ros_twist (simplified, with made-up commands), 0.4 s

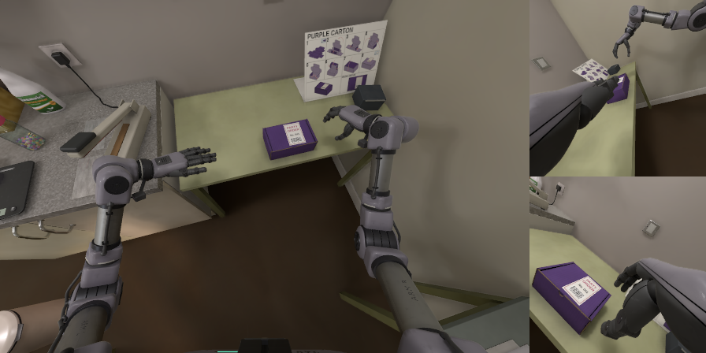R 660 -259 973, 25 24 -94, 82 47 34, 66, tips 15 6 125, 24 87 125, 5 87 126, -14 87 122, -36 87 109. L 468 244 946, 1 -31 -95, -59 77 -26, 28, tips 56 -103 74, 30 -143 97, 5 -150 106, -20 -145 98, -44 -122 85. Base. Head 0 66. Camera 220 0 1511, 41 0 -91, 0 -100 0

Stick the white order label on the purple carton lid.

finished: true
